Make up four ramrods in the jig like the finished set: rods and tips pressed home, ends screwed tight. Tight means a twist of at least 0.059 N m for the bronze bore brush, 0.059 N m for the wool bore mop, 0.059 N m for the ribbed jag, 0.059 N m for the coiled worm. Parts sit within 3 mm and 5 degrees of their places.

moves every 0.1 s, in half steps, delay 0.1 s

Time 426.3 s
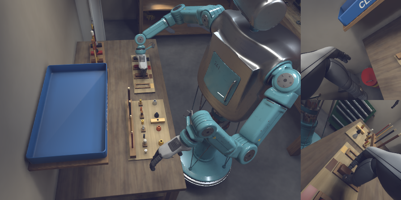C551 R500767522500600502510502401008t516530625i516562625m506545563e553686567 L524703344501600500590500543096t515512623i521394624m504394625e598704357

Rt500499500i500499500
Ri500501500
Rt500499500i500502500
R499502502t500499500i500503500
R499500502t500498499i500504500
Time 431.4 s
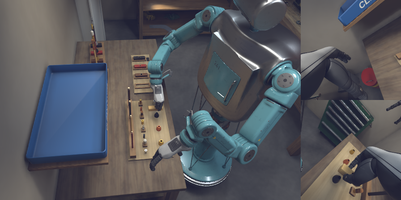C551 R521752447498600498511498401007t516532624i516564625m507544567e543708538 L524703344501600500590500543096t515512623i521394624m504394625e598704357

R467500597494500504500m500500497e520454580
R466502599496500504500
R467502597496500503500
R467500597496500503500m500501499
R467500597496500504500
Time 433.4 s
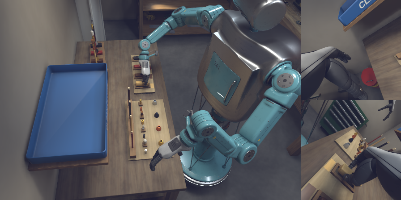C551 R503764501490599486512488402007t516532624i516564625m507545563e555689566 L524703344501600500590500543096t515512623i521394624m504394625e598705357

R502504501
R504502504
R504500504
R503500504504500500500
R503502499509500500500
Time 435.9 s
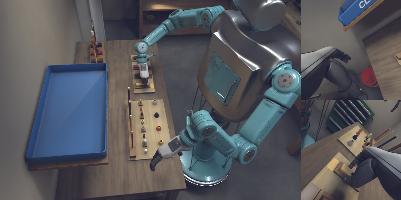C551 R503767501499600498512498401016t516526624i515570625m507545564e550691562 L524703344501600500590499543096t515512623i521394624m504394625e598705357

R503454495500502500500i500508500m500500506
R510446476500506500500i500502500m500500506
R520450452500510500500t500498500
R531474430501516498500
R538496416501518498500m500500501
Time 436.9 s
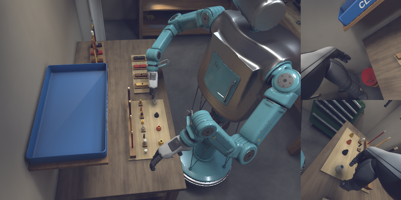C551 R516758471500600500489500401033t515514625i515580625m507544574e550696558 L524703344501600500590500543096t515512623i521394624m504394625e598705357

R509532478
R503524495
hold
hold
hold
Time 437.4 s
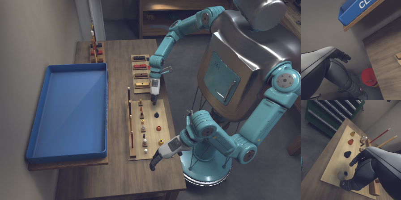C551 R518763466500600501485501401033t515514625i515580625m507544574e552703553 L524703344501600500590500543096t515512623i521394624m504394625e598705357

R500518500t500505500i500495500
R500534500
R500536500t500505500i500495500
R500528500t500504500i500495500
R500518500t500504500i500495500
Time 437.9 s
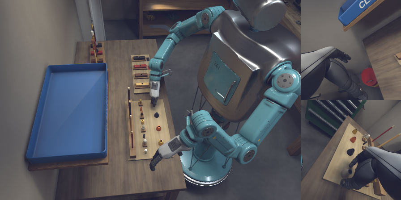C551 R518769466500600501485501401025t515519625i515575625m507544574e553705552 L524703344501600500590500543096t515512623i521394624m504394625e598705357

Rt500504500i500495500
Rt500505500i500495500
R499506502t500506500i500495500
Rt500506500i500494500
Rt500507500i500494500
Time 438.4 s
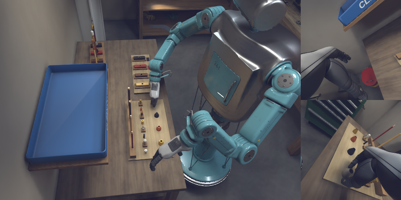C551 R518770466500600500485500401019t516523625i515570626m507544574e553706551 L524703344501600500590500543096t515512623i521394624m504394625e598705357

Rt500507499i500493499
Rt499507499i500492499
Rt500507499i500498499
Rt500505499i501495499
Rt501508498i502491498m500500498
R501502503t501511497i502487497m500500497
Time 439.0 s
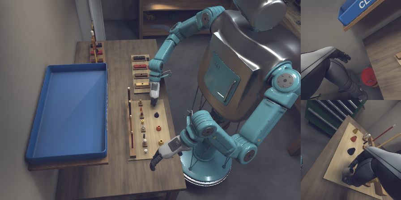C551 R518770466500600500485500401012t515528625i515567626m507544574e553706551 L524703344501600500590500543096t515512623i521394624m504394625e598705357

R501480503m500500497
R500452504m500500497
R495426518500502500500t500511497m500500497
R490420538
R483446565t501511497m500500497
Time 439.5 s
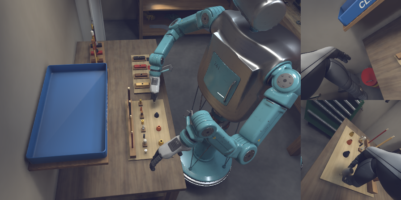C551 R517759469500600501484500401011t515528625i515565626m507544569e551701555 L524703344501600500590500543096t515512623i521394624m504394625e598705357

R476478588498502499500
R472494600m500500497
R473498603500502500500
R473500603501504498500m500500497
R472500600
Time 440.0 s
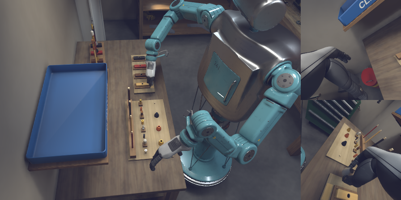C551 R511754493500600500483500401011t515528624i515565626m507544565e551679569 L524703344501600500590500543096t515512623i521394624m504394625e598705357

R473500594500502500500
R477500587500502500500m500501499
R480500580
R480498575500502500500
R477498576
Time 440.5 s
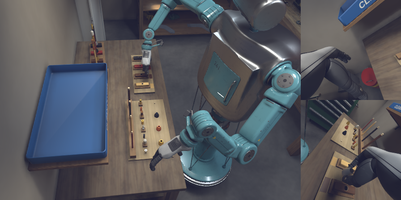C551 R505754517500600500481500402012t515528624i515565626m507545563e547658573 L524703344501600500590500543096t515512623i521394624m504394625e598705357

R475498586502502501500
R475498595500504500500
R474498601
R474500601500502500500
R473500598
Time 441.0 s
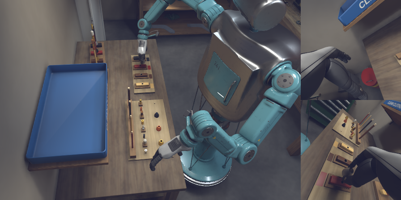C551 R498753542500600500478500402012t515528624i515565626m507545563e546652572 L524703344501600500590500543096t515512623i521394624m504394625e598705357

R474500597502502501500
R477500580
R484500559
R493500532501502498500
R496500512
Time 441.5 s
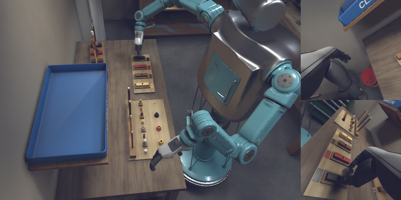C551 R492753563500600500477500403012t515528624i515565626m507545563e549663573 L524703344501600500590500543096t515512623i521394624m504394625e598705357

hold
hold
R500520500500500504500
R502540501496500507500e513548496
R502544501497500505500e515560492
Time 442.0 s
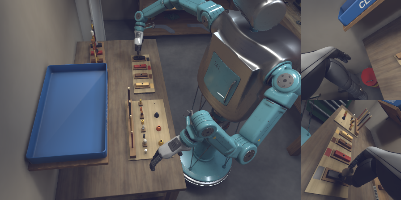C551 R492756564498600500477499403012t515528624i515565626m507545563e549665572 L524703344501600500590500543096t515512623i521394624m504394625e598705357

R502536501
R500522500
R500512500
R500506500
R500504500
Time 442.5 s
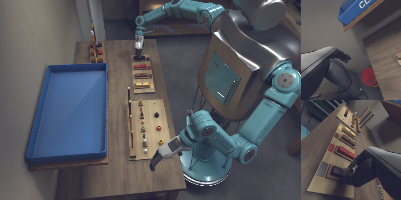C551 R492763564497600499477498403012t515528624i515565626m507545563e551676570 L524703344501600500590500543096t515512623i521394624m504394625e598704357

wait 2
Rt501506499i501494499
Rt500501500i500500501
Rt500499500i500501500
Rt500498500i500501500
Rt500498500i500502499
Rt500497500i500503500
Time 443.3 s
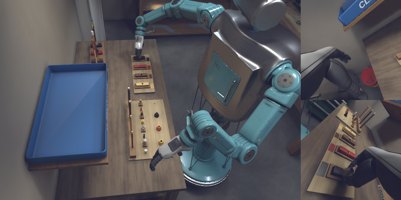C551 R492764564497600499477498403015t515526625i515567626m507545563e551676570 L524703344501600500590499543096t515512623i521394624m504394625e598704357

Rt500492500i500508500m500499504
Rt500489500i500511500m500498507
Rm499499509
hold
Rm500501504
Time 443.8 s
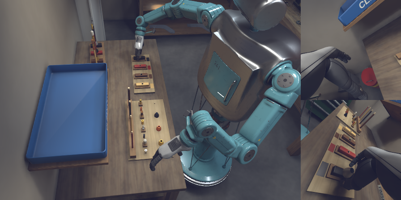C551 R492764564497600499477498403030t515516625i515579626m506543571e551677570 L524703344501600500590500543096t515512623i521394624m504394625e598704357

Rt500499500m500500502
Rm500500502
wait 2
R500498500
R502482501
R502456501e511454519
R503450490e510446521
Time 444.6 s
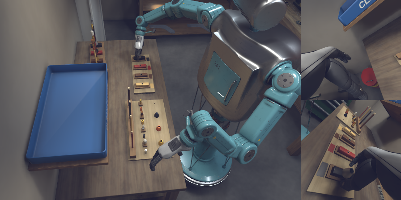C551 R492762564497600499477498403032t515514625i515579626m506543574e551675571 L524703344501600500590500543096t515512623i521394624m504394625e598704357

R507470472e506454514
R510486462e494456508
R510492458e493460505
R511496456498498499500e503478504
R518498442e521500511
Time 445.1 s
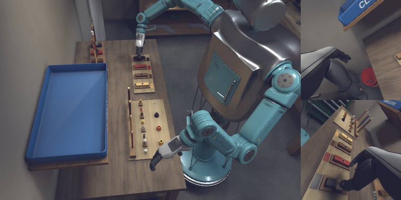C551 R494754557497600499477498403032t515514625i515579626m506543574e551662574 L524703344501600500590499543096t515512623i521394624m504394625e598704357

R523500418500498500500e529514513
R526502399e529516510
R523500391500498500500e510512503
R523500397e497512496
R522502408498498499500e484502492
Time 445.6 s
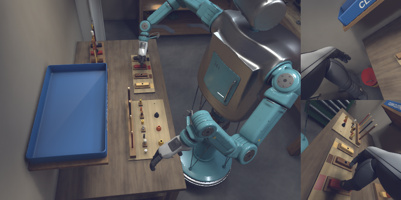C551 R500755534497600499478499402032t515514625i515579626m506543574e556664576 L524703344501600500590500543096t515512623i521394624m504394625e598705357

R521502414498498499500e469490487
R521504423501498498500e475502487
R516502428e495528493
R516502428498498499500
R521502419
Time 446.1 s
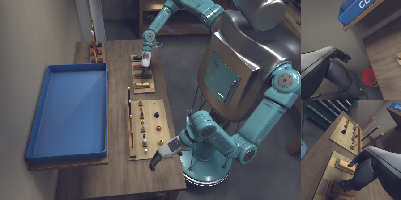C551 R505755511498600500480499402032t515514625i515579626m506543574e551665574 L524703344501600500590499543096t515512623i521394624m504394625e598704357

R523502402500498500500
R525504392501498498500
R524504389
R523502391500498500500
R523502391
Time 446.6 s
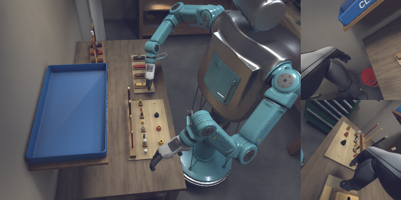C551 R512756482500600500482500402032t515514625i515579626m506543574e551691563 L524703344501600500590500543096t515512623i521394624m504394625e598704357

R525502392500498500500
R525502392500498500500
R525506392500498500500
R526510395500498500500
R520522420500498500500
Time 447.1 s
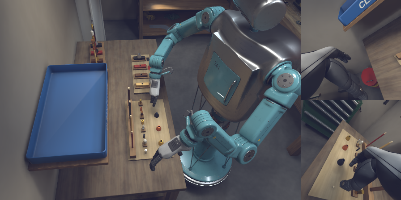C551 R518757456500600500484500401032t515514625i515579626m506543574e548707545 L524703344501600500590500543096t515512623i521394624m504394625e598704357

R511536456
R505530482
R502514496
hold
hold
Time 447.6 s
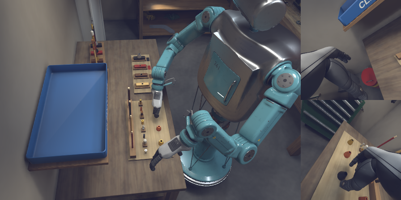C551 R521763444500600500485500401032t515514625i515579626m506543574e549714534 L524703344501600500590500543096t515512623i521394624m504394625e598704357

R498518499t500501500i500499500
R498534499t500505500i500495500
R498536499
R498528499t500505500i500494500
R500518500t500504500i500494500
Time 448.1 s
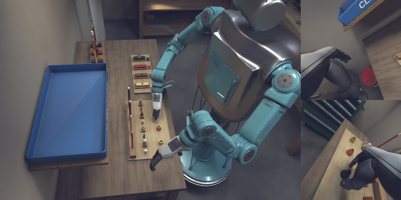C551 R520769444500600500485500401027t515518625i515576626m506543574e550715533 L524703344501600500590500543096t515512623i521394624m504394625e598704357

Rt500504500i500494500
Rt500505500i500493500
Rt500505500i500492500
Rt500506499i500492499
Rt500506499i501491499
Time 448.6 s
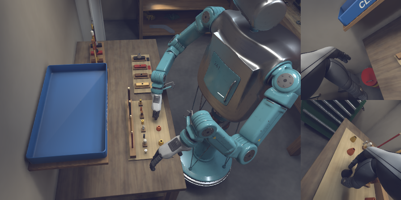C551 R520770443499600499485499401020t515522625i515571626m506543574e550715533 L524703344501600500590500543096t515512623i521394624m504394625e598704357

Rt500501500i501491499
hold
Ri501493500
Rt500503499i500496499
Rt501507499i501493498m500500499
R502504505t501511497i502489496m500500497
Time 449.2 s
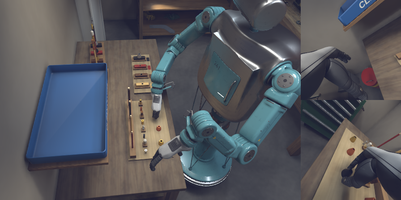C551 R520770443499600499485499401014t515525624i515564626m506543574e550715533 L524703344501600500590500543096t515512623i521394624m504394625e598704357

R502482505t501512497i502488496
R501452507m500500497
R495426518i501488497m500500497
R490420538m500500497
R482446567501498498500m500500497e490460560
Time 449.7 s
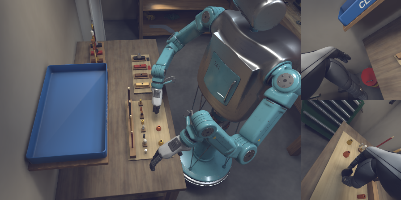C551 R520759446500600500485500401013t515526624i515563626m506544570e548713536 L524703344501600500590500543096t515512623i521394624m504394625e598704357

R475476590501496498500e503450575
R473494603m500500497
R472498605500498500500
R470500604500496500500m500500497
R471500602
